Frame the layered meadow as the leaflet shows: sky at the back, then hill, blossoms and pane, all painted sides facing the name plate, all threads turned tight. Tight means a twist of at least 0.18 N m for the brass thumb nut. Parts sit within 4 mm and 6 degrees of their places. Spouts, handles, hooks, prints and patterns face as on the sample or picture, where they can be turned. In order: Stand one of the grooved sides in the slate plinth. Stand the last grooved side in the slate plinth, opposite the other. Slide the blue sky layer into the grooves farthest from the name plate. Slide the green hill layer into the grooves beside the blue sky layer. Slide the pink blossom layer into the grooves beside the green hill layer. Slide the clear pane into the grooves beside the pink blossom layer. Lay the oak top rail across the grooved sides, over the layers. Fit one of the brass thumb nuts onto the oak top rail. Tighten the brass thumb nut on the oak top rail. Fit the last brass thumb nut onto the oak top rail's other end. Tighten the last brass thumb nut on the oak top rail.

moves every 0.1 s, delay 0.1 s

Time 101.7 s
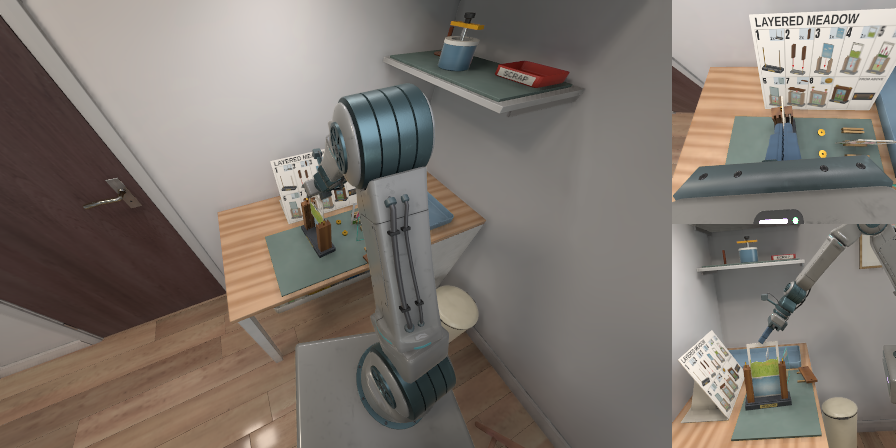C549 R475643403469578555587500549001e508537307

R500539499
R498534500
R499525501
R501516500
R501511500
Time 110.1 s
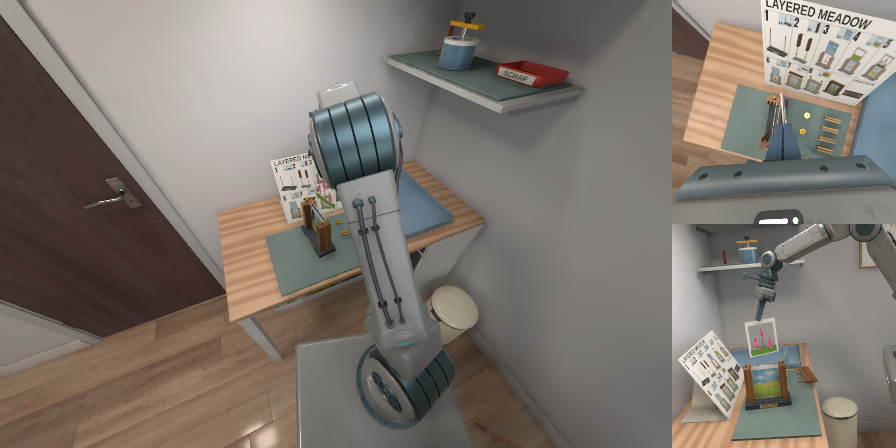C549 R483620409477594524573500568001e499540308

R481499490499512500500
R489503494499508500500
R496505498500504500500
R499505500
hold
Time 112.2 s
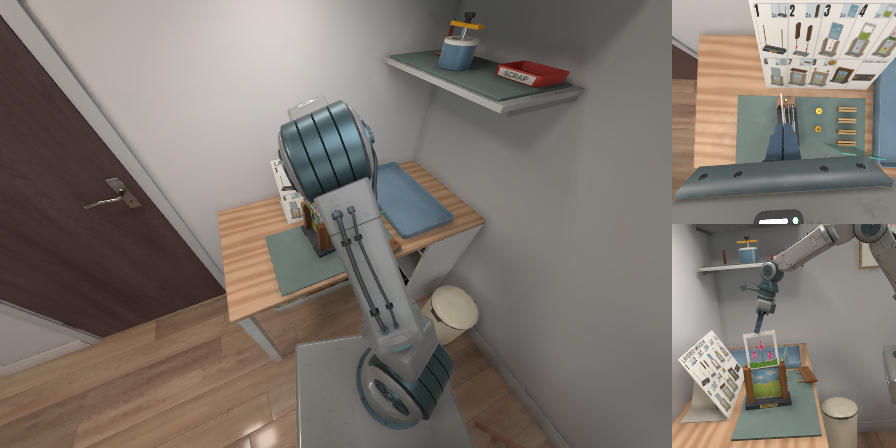C549 R472629404484595528587500550001e492541305

R502507497502500501500
R503515494504500502500
R503524494503500502500
R502531497
R500539499
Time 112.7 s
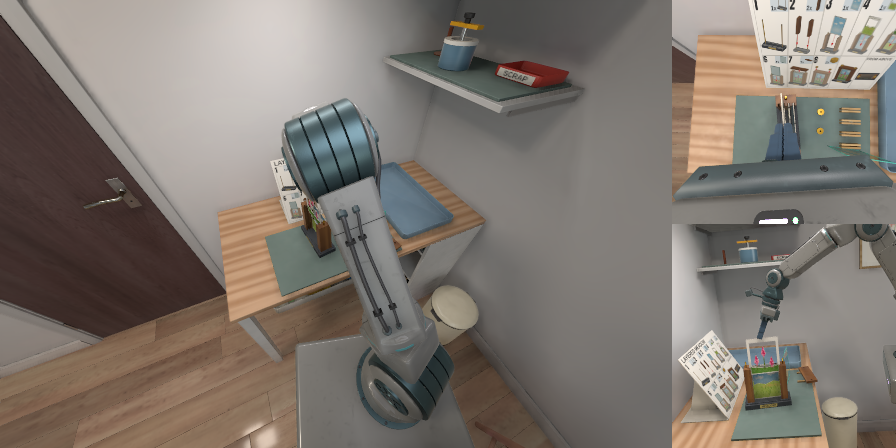C549 R473635402482593532587500550001e493541305

R500542500
R500542500
R500539500
R500530499
R500521499
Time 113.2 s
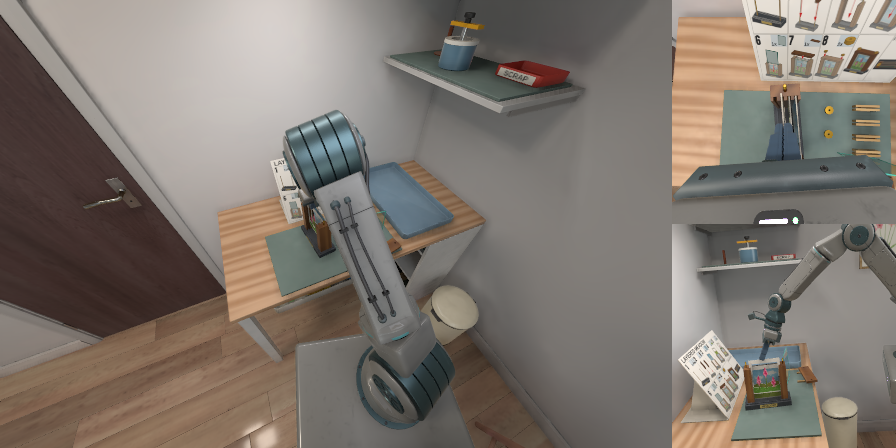C549 R473659402482593532587500550001e491547314

R500514500
R500510500
hold
hold
hold
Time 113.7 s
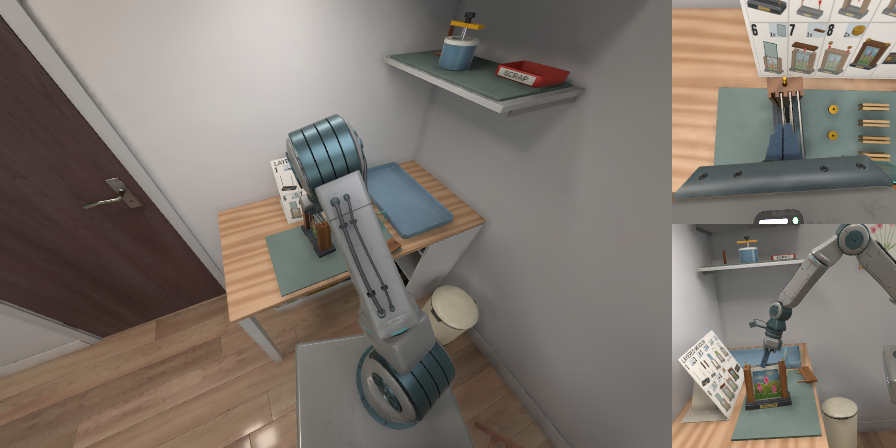C549 R473665402482593532587500550001e491550318

R500500500
R500500500501500500510
R500500500501500500506
hold
hold
hold
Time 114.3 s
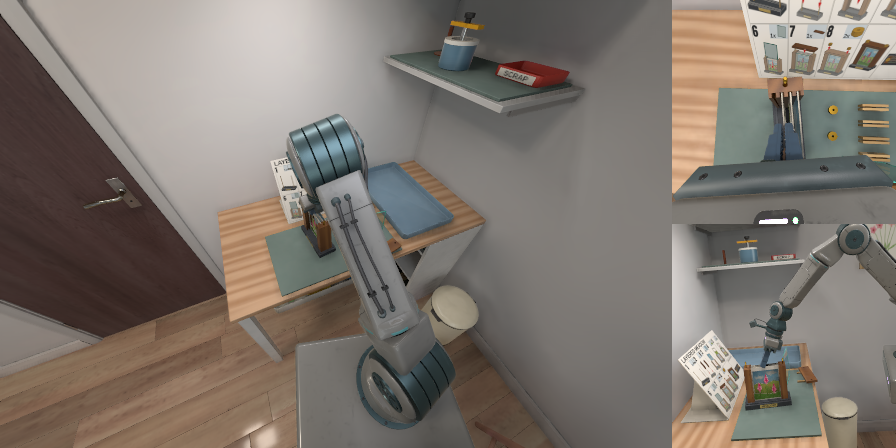C549 R473665402482593533587500550004e491550318

hold
R500489500500497500500
R500478500501493501500
R504469500502488501500
R509467500502484501500
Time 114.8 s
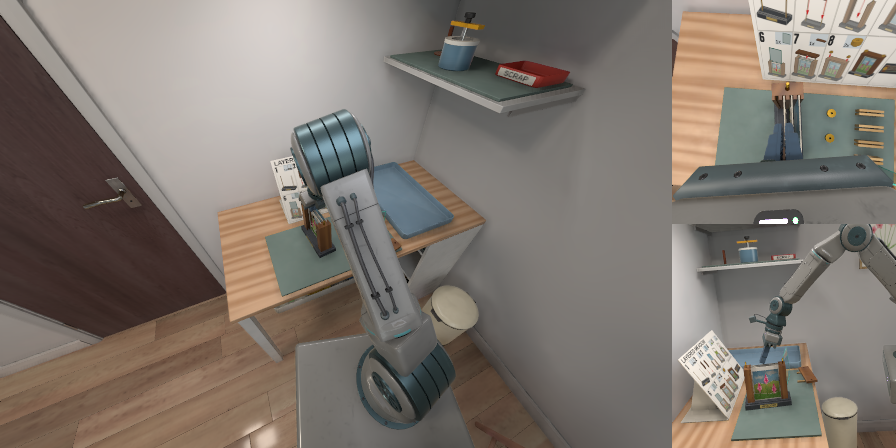C549 R473660402479592532584500554004e493547316

R515471502502483502500
R521479503502482503500
R528488504502482503500
R534495504502482503500
R536499504501482503500
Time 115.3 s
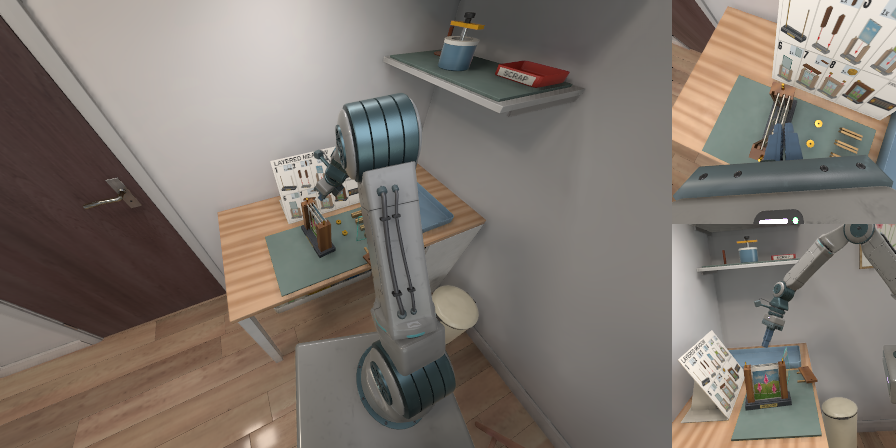C549 R484647403464590526560501580004e508542316

R537500504501482503500
R537500504502482503500
R537499504501482503521
R537499504501482503500
R537500504501482503500
